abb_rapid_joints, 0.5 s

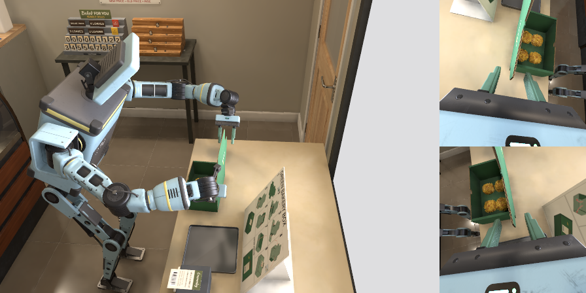R joints 105 32 -69 55 112 -82 -72, 650 -184 174, -2 66 -75, 100 4 1, 50. L joints 100 33 -61 66 104 -80 -60, 636 162 173, 2 -64 -76, -100 -4 0, 50. Torso joints 404. Base. Camera 895 -1256 1259, -16 77 -61, 98 18 -2
T_ROB_R: MoveAbsJ [105.2,31.7,-68.8,55.4,111.9,-82.5,-72.3], vmax, fine, tool0;
T_ROB_R: g_MoveTo 50.0;
T_ROB_L: MoveAbsJ [99.9,33.1,-61.4,66.3,103.7,-80.4,-59.8], vmax, fine, tool0;
T_ROB_L: g_MoveTo 50.2;
Set_torso [403.6];
Set_base [0.0,0.0,0.0];

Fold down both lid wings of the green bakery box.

T_ROB_R: MoveAbsJ [105.0,31.8,-68.7,55.8,111.8,-82.2,-72.1], vmax, fine, tool0;
T_ROB_R: g_MoveTo 13.0;
T_ROB_L: MoveAbsJ [99.7,33.2,-61.4,66.5,103.5,-80.2,-59.8], vmax, fine, tool0;
T_ROB_L: g_MoveTo 11.3;
Set_base [0.1,0.1,0.0];
